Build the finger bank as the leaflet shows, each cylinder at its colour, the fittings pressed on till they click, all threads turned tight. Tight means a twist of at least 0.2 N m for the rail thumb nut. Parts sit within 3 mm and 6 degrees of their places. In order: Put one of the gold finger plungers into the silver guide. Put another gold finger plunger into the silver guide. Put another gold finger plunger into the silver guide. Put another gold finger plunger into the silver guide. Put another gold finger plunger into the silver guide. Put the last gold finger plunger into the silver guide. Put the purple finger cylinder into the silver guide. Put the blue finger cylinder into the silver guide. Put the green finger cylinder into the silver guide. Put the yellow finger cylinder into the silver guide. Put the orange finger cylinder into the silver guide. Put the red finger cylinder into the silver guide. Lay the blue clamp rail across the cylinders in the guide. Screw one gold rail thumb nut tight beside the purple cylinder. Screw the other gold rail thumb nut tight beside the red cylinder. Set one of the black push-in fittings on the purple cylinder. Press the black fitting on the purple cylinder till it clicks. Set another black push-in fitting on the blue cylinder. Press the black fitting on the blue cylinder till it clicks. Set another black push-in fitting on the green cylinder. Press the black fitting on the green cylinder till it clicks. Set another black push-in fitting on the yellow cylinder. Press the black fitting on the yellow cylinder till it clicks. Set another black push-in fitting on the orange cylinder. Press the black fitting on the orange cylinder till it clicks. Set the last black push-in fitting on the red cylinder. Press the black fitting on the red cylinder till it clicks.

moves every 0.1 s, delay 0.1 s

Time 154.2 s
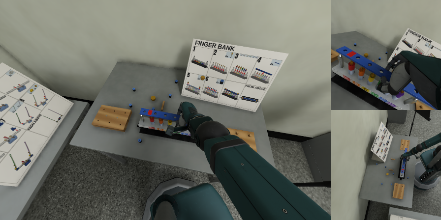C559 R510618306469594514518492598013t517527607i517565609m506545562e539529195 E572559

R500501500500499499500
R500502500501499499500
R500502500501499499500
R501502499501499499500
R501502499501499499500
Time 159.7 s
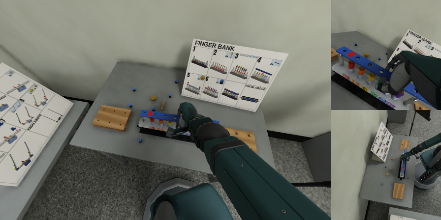C559 R510619306471595514516490598013t517527607i517565609m506545562e539529195 E572559

R500504500
R501504500
R500504500
R500504500
R500504500
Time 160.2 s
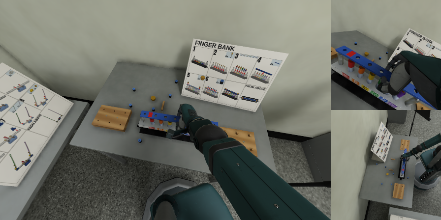C559 R510622306470594515515489598013t517527607i517565609m506545562e539529196 E572559

R500499500
hold
hold
hold
hold
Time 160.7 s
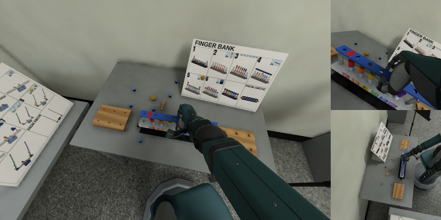C559 R510622306470594515515489598013t517527607i517565609m506545562e539529196 E572559

hold
R501495499
R501491499
R500490500
R500493500
R500496500
hold
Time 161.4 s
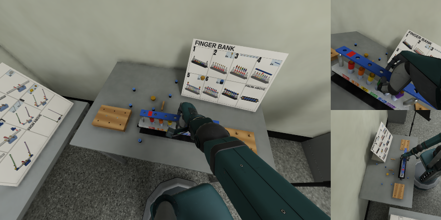C559 R510618306471594515516489598013t517527607i517565609m506545562e540529194 E572559

hold
hold
R500501500
R500503500
R499504500499500500500
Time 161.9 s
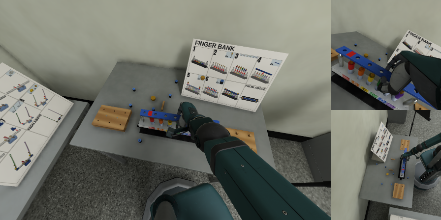C559 R510618306471594515516489598013t517527607i517565609m506545562e539529195 E572559

R499504500
R500503500
R500504499
R500504499
R500504500
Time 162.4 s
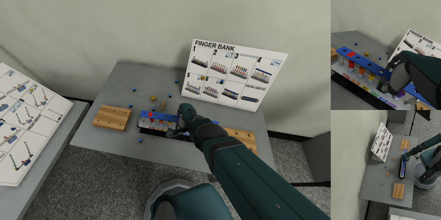C559 R510621306471595514515490598013t517527607i517565609m506545562e539529196 E572559

R500504500
R500504500
R500499500
hold
hold
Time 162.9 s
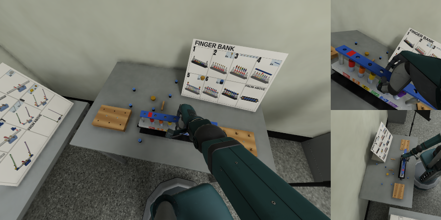C559 R510621306471594514515490598013t517527607i517565609m506545562e539529197 E572559

hold
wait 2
R500495499
R500491499
R500490500
R500493500
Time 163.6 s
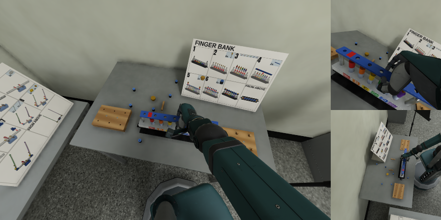C559 R510619306470594514515490598013t517527607i517565609m506545562e539529195 E572559

R500496500
hold
hold
Rt501509495
R499498500
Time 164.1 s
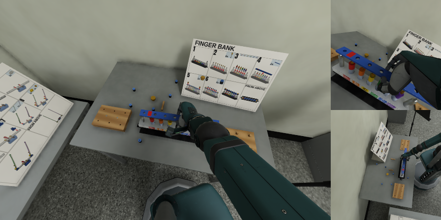C559 R510618306470594514515490598013t517527607i517565609m506545562e540529195 E572559

R494492501498500501500
R489487502497500503500
R488495503
R492508502498500502500
R496512501
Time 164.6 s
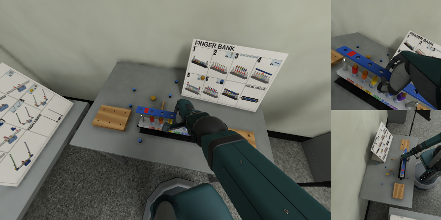C559 R506616307468594511516493599013t517527607i517565609m506545562e539529197 E572559

R498509500
hold
R500501500
hold
hold
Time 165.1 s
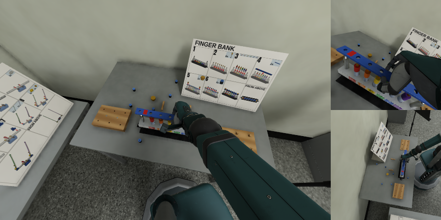C559 R505619307467594511516495599013t517527607i517565609m506545562e539529198 E572559

hold
R501501499
R501502499500499499500
R500503500
R500503500500499499500
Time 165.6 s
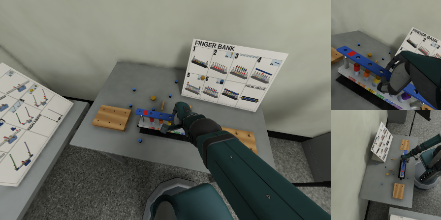C559 R505620307468594510515494599013t517527607i517565609m506545562e539529199 E572559

R500504499
R501504499
R500504500
R500505500
R500505500
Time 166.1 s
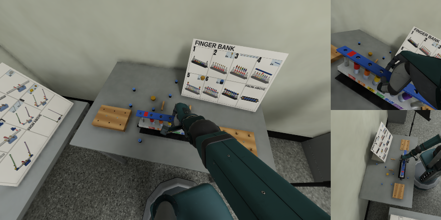C559 R505623307469594510515494599013t517527607i517565609m506545562e538529200 E572559

R500504500
R500504500
R500504499
R500504499
R500504500
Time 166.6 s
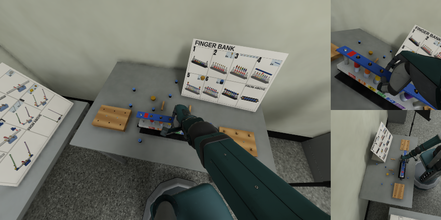C559 R505625307469594510515494599013t517527607i517565609m506545562e538530202 E572559

R501505500
R501504500
R500502500
R500502500
hold
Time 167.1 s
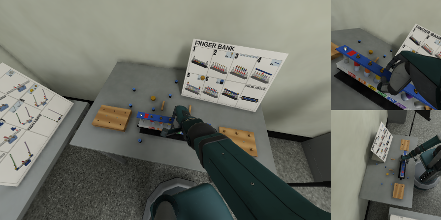C559 R505627307469594510515494599013t517527606i517565609m506545562e538530203 E572559

R500500500
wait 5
Rt500508497i502490496
Rt500503499i501496499
Rt500499500i500501500
Rt499497500i499503500
Rt499495500i499505500
Rt498489501i498512499m500499504
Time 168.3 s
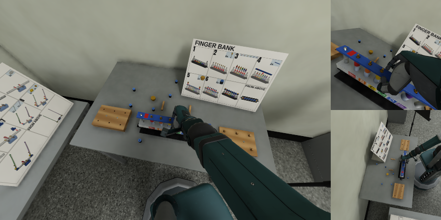C559 R505627307469594510515494599016t517525607i517568609m506545562e538530203 E572559

Rt499493500i499509499m500498507
Ri500505499m500499509
hold
R500495499m500500503
R500489499m500500503
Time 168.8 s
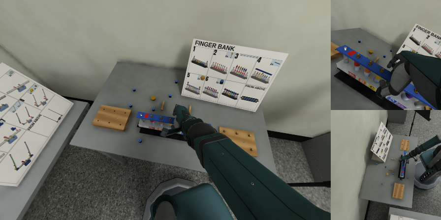C559 R505627307469594510515494599028t516517607i516577608m506543571e538530202 E572559

R500479500m500500503
R500471500
R500469500
R500472500
R500483500
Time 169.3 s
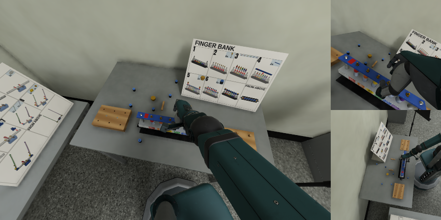C559 R505614307469594510515494599028t516517607i516577608m506543574e540529195 E572559

R500493500
hold
hold
Ri499500501
Rt501497506i498505508
Rt503488514i498515515
